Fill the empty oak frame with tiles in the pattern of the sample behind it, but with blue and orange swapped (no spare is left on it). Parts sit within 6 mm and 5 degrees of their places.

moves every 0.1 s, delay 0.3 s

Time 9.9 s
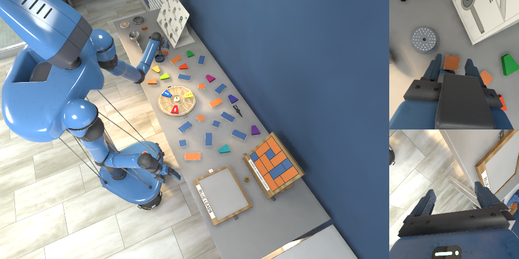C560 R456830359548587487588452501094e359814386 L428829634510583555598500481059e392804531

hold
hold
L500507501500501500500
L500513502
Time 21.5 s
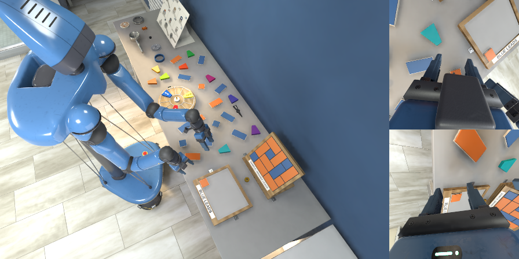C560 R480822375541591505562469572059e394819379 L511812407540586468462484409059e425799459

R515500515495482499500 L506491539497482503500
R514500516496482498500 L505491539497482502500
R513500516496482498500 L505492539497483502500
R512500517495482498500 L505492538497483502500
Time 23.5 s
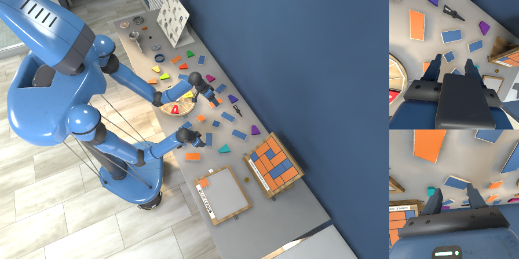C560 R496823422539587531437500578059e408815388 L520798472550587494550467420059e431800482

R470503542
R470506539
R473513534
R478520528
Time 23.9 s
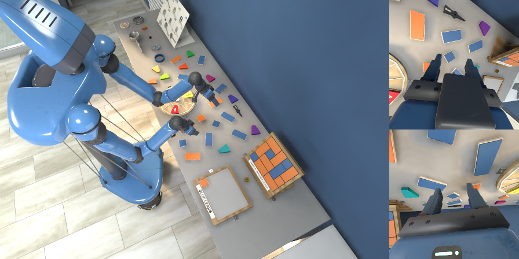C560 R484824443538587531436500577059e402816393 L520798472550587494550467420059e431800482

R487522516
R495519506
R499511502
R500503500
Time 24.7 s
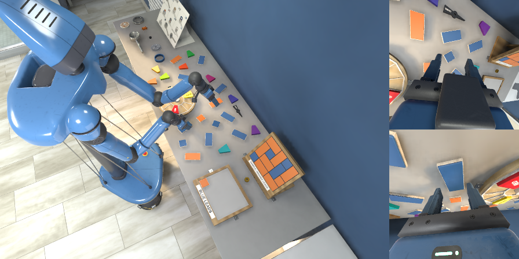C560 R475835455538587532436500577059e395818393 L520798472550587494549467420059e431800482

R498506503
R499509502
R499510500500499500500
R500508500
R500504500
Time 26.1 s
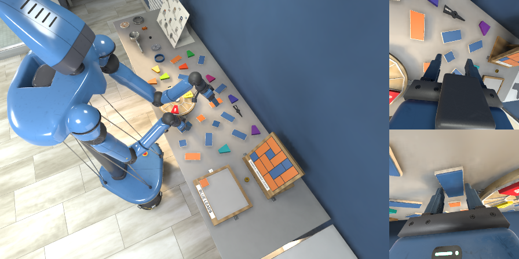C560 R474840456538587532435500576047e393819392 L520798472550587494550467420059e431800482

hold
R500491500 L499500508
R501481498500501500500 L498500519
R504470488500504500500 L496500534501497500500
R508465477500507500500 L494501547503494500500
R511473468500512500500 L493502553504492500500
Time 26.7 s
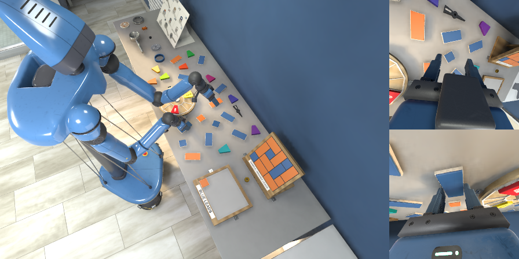C560 R474837455538587532435500576046e394819393 L520798474550587494549467420059e431801484

R513484463500516500500 L493501555505490501500
R514492461500518500500 L494501555505489501500
R513497462500519500500 L494501556505489501500
R513499462499519500500 L493501556505489501500
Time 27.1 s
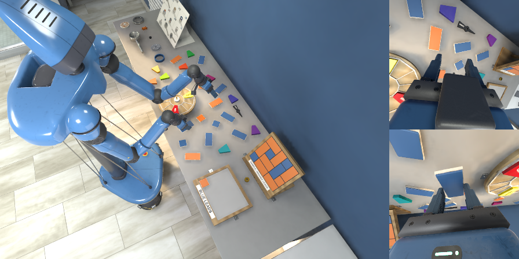C560 R477826447542587528444500583046e397818393 L518799492550587501555469423059e429802490

R513499462499519500500 L493501556505489502500
R512499463500519499500 L493501556505489502500
R512500462500519499500 L493500555505489502500
R512500462499519500500 L492501555505489502500
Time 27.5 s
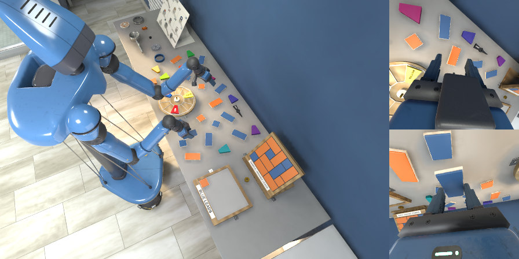C560 R483824429547587515469500595046e397818391 L515799516547587515568475431059e429802498

R512499462499519500500 L492501555505489502500
R512499463500518500500 L492501555505489502500
R512499463500518500500 L492500555505489502500
R511499462499519500500 L492500555505488503500
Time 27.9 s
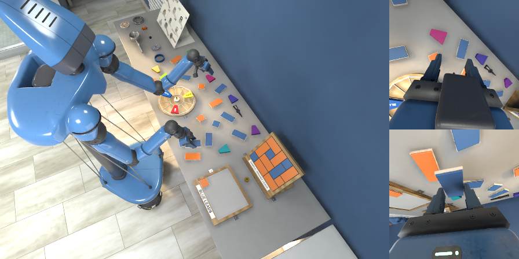C560 R489824413550586501498500600046e398818389 L512800541540587529579482442059e429800506

R511499462499519500500 L492500554504488503500
R511499462500519500500 L492501554504489503500
R510500463500518500500 L492501554504489503500
R510499463500518500500 L492500554504489503500
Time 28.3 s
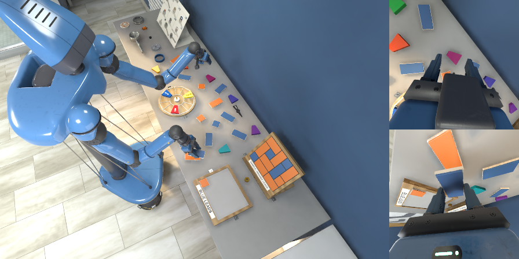C560 R494824396548587486526500596046e402817387 L508801566531586541589489455059e431796514

R510499463500519500500 L492500554504489503500
R511499462499519500500 L492500552503491502500
R510500463499518500500 L493500548503493502500
R510499464500518499500 L495500537502496501500
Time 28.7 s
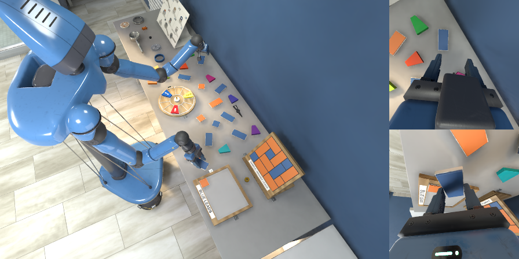C560 R499824379542587474552500585046e408816385 L505801590519584550596496471059e433789524

R510499463500519499500 L497500523
R510501462500519500500 L499499510
R510503461499517500500 L500499502
R511508462500513500500
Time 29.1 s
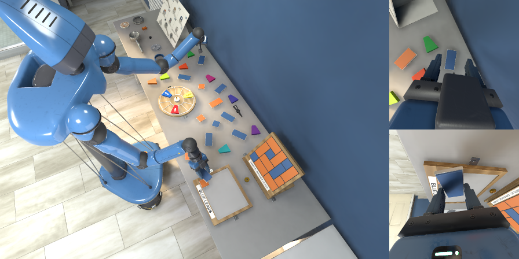C560 R504824361532587461577500564046e417812381 L502802612510583555598500482059e435779535

R511512465500509500500
R507515476
R503515488
R500509496
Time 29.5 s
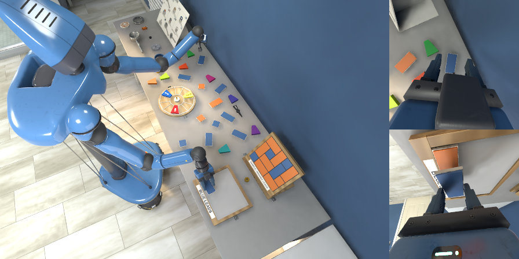C560 R509826346522587455589501546046e423809377 L502802613511583555598500481059e435779535

R500502500
R500500501
hold
hold
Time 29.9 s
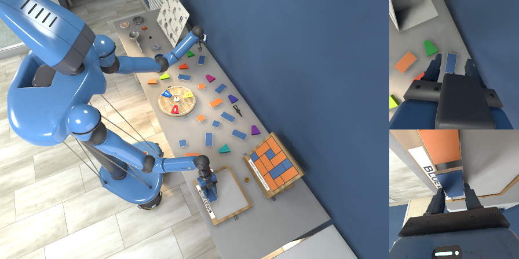C560 R511832338521586454590501543046e424808375 L502802613511583555598500481059e435779535

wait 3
R499501501
R499504501
R499507500
R500508500
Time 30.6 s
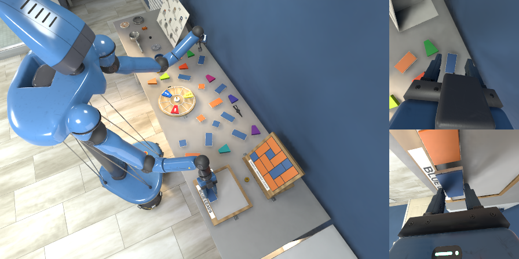C560 R511832339521586454590501543046e424808375 L502802613511583555598500481059e435779535

R500506500
R500504500
R500503500
R500501500500500500513
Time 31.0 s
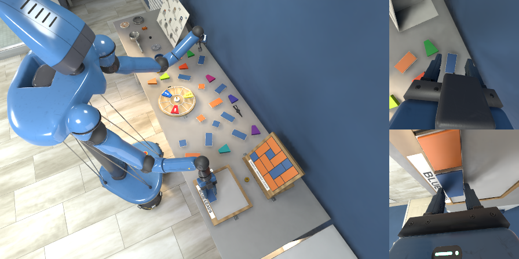C560 R511835339521586454590501543046e423809375 L502802613511583555598500481059e435779535

hold
hold
hold
hold
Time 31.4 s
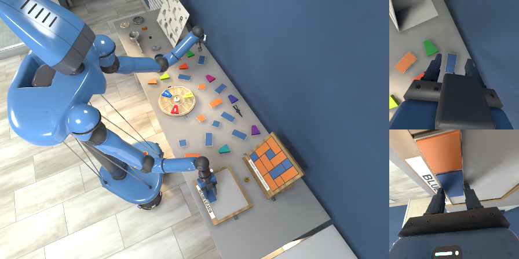C560 R511836339521586454590501543048e423809375 L502802613511583555598500481059e435779535

hold
R499492500 L500506500
R500483500501501499500 L500514500
R501472500502503497500 L500525500
R502468500503506496500 L500535499
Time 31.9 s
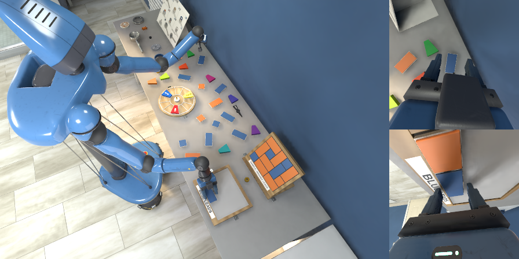C560 R511836339521586454590501543059e423809375 L502802613511583555598500481059e435779535

R504476501505509494500 L500540499
R505487501507512491500 L501539499500499500500
R505495501509513491500 L500538498
R505497501509513491500 L500534498
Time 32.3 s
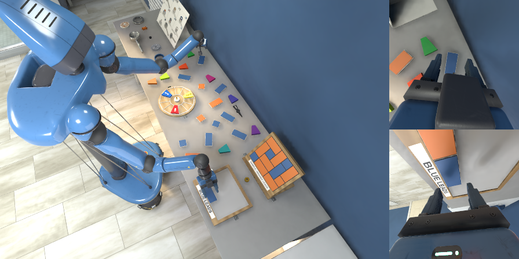C560 R511826339522587456592496538059e426807374 L502812613510583555598500482059e434782534

R505497500509513491500 L500526499
R505497501509513491500 L500517499
R505497501509513491500 L500508500
R505497501509513491500
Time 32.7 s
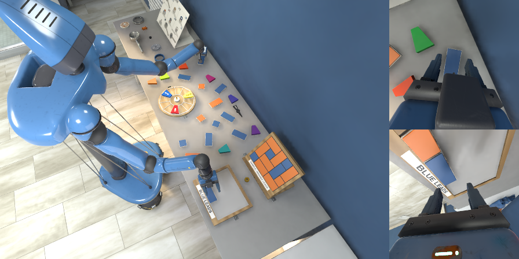C560 R514822340526589463596478516059e428805372 L502831612510583555598500482059e432785532

R504492501509513491500
R503486501509513492500
R503483502509513492500
R504482502510512492500
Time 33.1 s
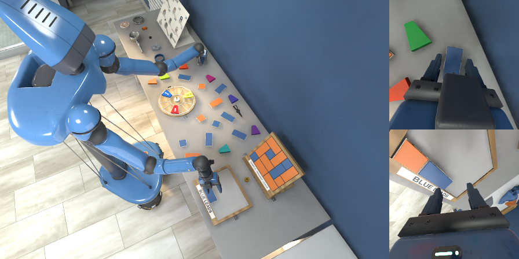C560 R516820340532590469593464493059e428805371 L502834613510583555598500482059e432785532

R503481501510512492500
R502481501510513493500
R502481502511513493500
R502481502511513493500
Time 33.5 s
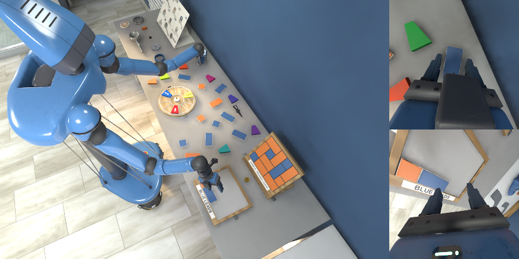C560 R517814341537589475586457472059e429804370 L502834613510583555598500482059e432785532

R502480501511512493500
R502480501510512493500
R501484501509510495500
R500488501506507497500
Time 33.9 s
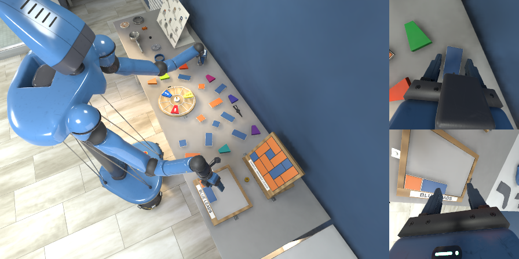C560 R518806342543589482573454449059e432802367 L502834613510583555598500482059e432785532

R500493500503503498500
hold
hold
R500500500500500500500
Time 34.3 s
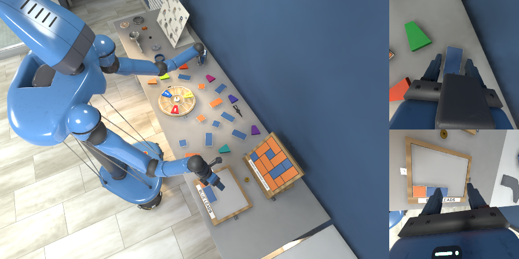C560 R519798342547587486560457432059e434800365 L502834613510583555598500482059e432785532

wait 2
L500504500
L500509501500501501500
L500511501
L500510501
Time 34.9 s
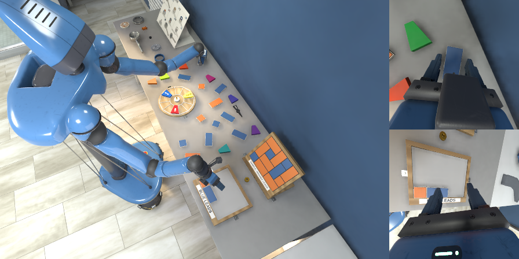C560 R519798342548587487560457432059e434800365 L502834613510583555598500482059e432785532

L500507500
R499500500 L500503500
L500501500
hold
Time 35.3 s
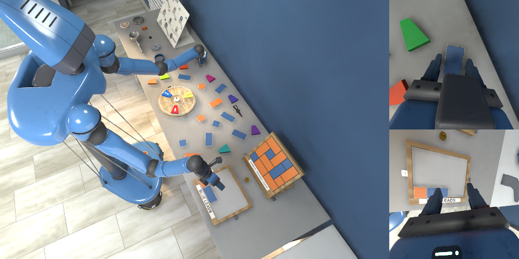C560 R519798342548587487560457432059e434800365 L502839613510583555598501481059e433784533

hold
L500500500500500500477
hold
hold
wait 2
